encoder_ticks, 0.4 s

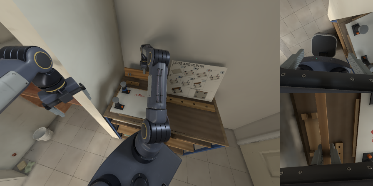R joints 36 41 -6 55 -12 72 -67, 473 -597 146, 0 0 -100, -49 87 0, 16. L joints -44 25 0 80 -14 89 47, 377 -15 366, 0 0 -100, 0 -100 0, 110. Torso joints 580. Base. Head -46 52. Camera 25 -57 727, 42 -44 -79, -73 -69 0
2461,2510,1981,2672,1910,2864,1282,16,1544,2328,2053,2964,1886,3065,2580,110,580,0,0,2048,1519,2641

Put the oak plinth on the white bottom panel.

2401,2365,1970,2941,1882,2759,1357,0,1544,2330,2053,2963,1885,3064,2580,110,580,0,0,2048,1520,2640
